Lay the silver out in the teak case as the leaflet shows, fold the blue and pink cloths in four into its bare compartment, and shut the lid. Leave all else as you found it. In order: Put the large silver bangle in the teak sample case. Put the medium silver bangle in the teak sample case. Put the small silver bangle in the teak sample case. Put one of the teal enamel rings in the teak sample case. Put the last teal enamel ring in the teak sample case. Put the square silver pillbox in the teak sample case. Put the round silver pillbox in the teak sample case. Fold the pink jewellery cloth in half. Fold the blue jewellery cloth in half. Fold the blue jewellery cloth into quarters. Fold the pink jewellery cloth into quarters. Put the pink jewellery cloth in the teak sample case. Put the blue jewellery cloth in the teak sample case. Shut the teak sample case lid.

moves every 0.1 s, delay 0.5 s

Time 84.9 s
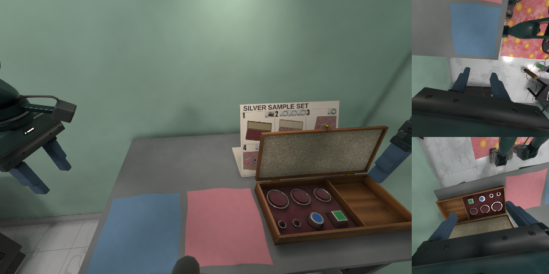C537 R587559298501600500401501487110e630519239 L424568299501600499496499400046e371532249 E493537

hold
R500501500500501500500
R500503501500502501500
R499506501500505502500e502507501
R498509502500508503500e502510504
R497513503500510503500e503512504
R495516504499512504500e503513505
R493518505499514505500e504517505
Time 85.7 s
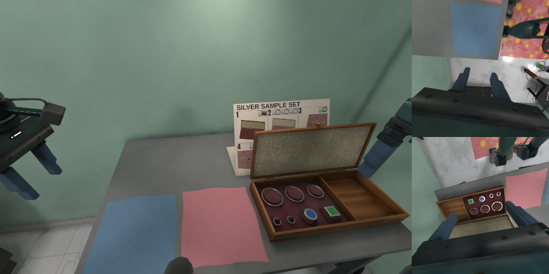C537 R586560300500600500401500488110e630519241 L423568298501600499498499400046e370532248 E492537

R491521505498516505500e504521508
R487523505498518506500e503524511
R483525506497519506500e502522513
R479526507496519506500e501522517
R475527506495519505500e500523519
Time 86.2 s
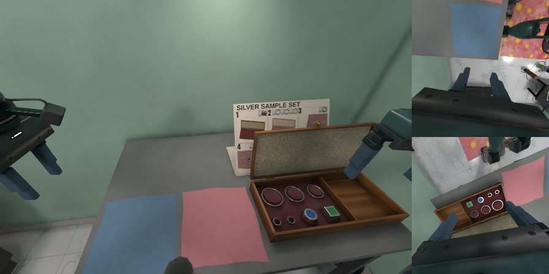C537 R584567301493600500401493508110e632526243 L423568298501600499498499400046e370532248 E492537

R471526505495519505500
R468527503494520504500e496522523 Le501500500
R466525503494519503500e494519526 Le500500499
R464523502495518502500e492515528
R462522499494518501500e490512530
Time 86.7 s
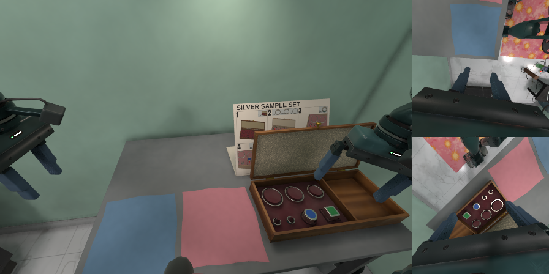C537 R574581305482598498411485542110e633539251 L423568298501600499498499400046e370532248 E492537

R464521496494517499500e488508531
R465520494495516498500e485506532
R468519493495515497500e485501531
R471517491496515496500e484497530
R476516491497514495500e483495528
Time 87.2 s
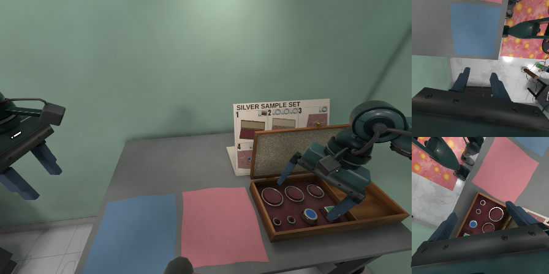C537 R556595306476597494432488572110e629549265 L423568298501600499498499400046e370531248 E492537

R480516490498513495500e482492526
R485515491499513494500e483488524
R490513492500512494500e483486521
R494512493500511494500e484486519
R497511493500511494500e485486516 Le500500500
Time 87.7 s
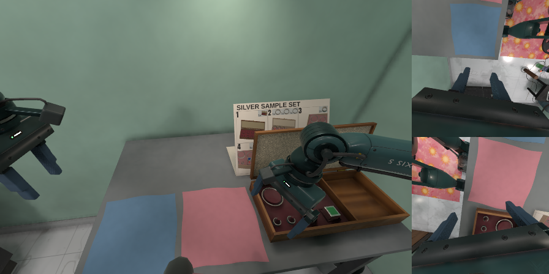C537 R539605303481598493454498589110e620549282 L423569298501600499498499400046e370531248 E492537

R499510495501510494500e486487514
R502509496502508494500e486486512
R503507497502507495500e489488509
R503505498502506496500e491490507
R502503499501504497500e494494505
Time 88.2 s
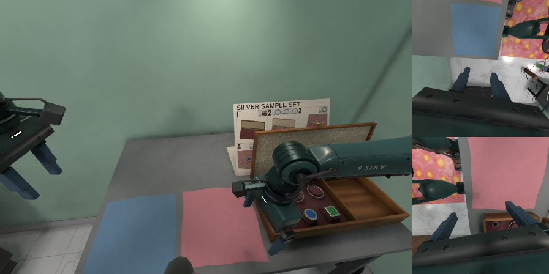C537 R533612298491600496475502597110e612542293 L423568298501600499498499400046e370532248 E492537

R502502499500503498500
Re498498501
hold
R500500500
hold
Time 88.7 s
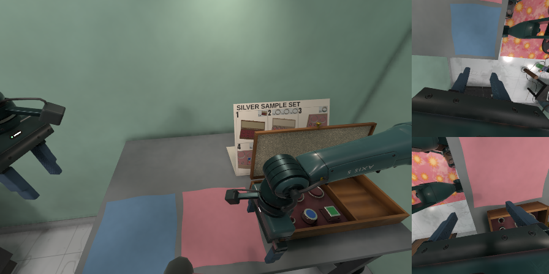C537 R534616297499600500488500599110e606537298 L423568298501600499498500400046e370532248 E492537

hold
L508498498500508500500
R501499500 L516496497500516500489
R502499499 L519499497500519500500
R502499499501500500460 L519505496500519500500
R501500499501500500460 L518508496500519500500
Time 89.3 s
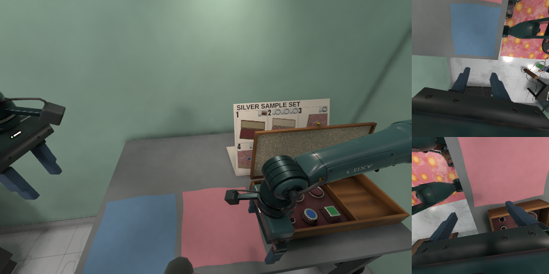C537 R535616297500600500489500599110e606536298 L423568298501600499498499400046e370532248 E492537

R501500499500500500460 L518509497500519500500
R502501498500500500460 L518511497500519499500
R502502498500500500460 L517512496500519499500
R502503498500500500460 L516512496500519500500
R502503499500500500464 L516512497500519500500
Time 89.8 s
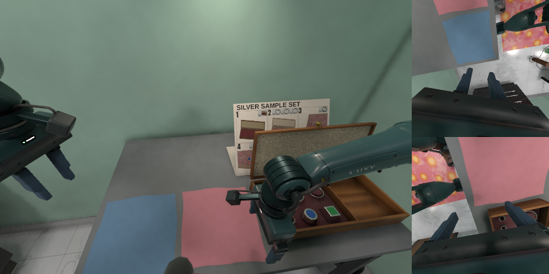C537 R536615297500600500489500599098e606536298 L432569296500600499465499406035e373531254 E492537

R502503499 L516513497500519500500e507500512
R502502498 L516513497500519499500
R502503498 L516513497500519499500
R502504498 L516513497500519500500
R502504499 L515514497500519500500
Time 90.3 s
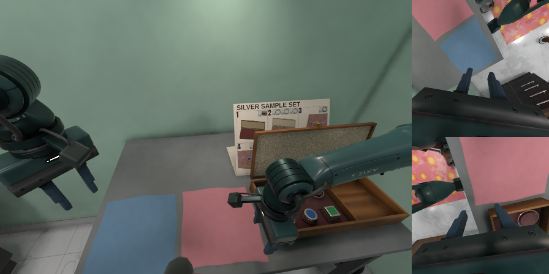C537 R537616296500600500489500599053e607537297 L441575295500600499434499425035e376532261 E492537

R502504498 L515514497500518499500
R502504498 L515514497500518499500
R502504498 L514514497501519500500
R503504499 L514514497501519500500
R503505499 L515514497500519500500
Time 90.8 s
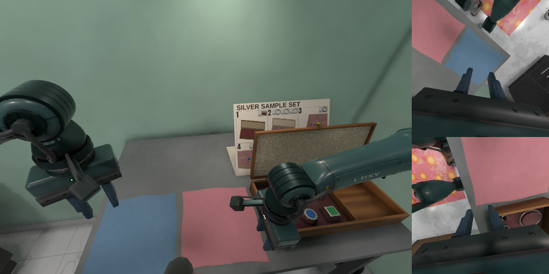C537 R538618295500600500489500599035e608538296 L450583293500600499412499453035e380534268 E492537

R502505498 L515515497500519500500
R502505498 L514515497500519499500e511505511
R502505498 L514514497500519499500
R502505498 L514514497500519500500
R502505499 L514515497500519500500
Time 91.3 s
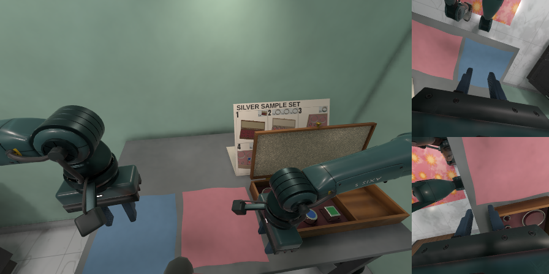C537 R539621294500600500489500599035e609539296 L458591292499600500401499486035e385538275 E492537

R502505499e501499500 L513515498500519500500
R502504499 L513515497500519499500
R501504499 L514515497500518499500
R501504499 L514516497500518500500
R501504499 L514516498501519500500
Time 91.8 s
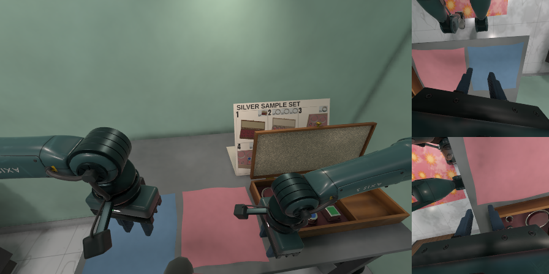C537 R540623293500600500489500599035e610540295 L465598290499600500402499518035e390540280 E492537

R502504499 L513515498500519499500
R501504499 L512515497500519499500
R501504499 L512516497500519500500
R501503499 L513517497500519500500
R501503499e505509495 L513516498500519500500e514505508
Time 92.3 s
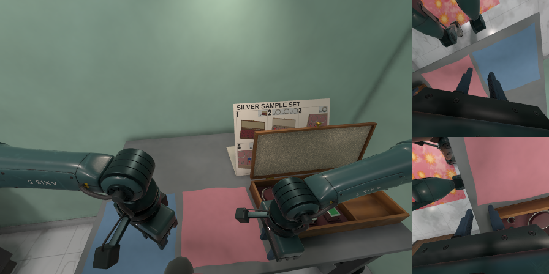C537 R541626293500600500489500599035e610541295 L473607289499600500416499555035e399546287 E492537

R501503499e505511495 L512516497500519499500
R501503499 L512516498500519499500
R500503500 L512516498500519499500
R500503499 L512517498501518500500
R501502499 L512517497501518500500
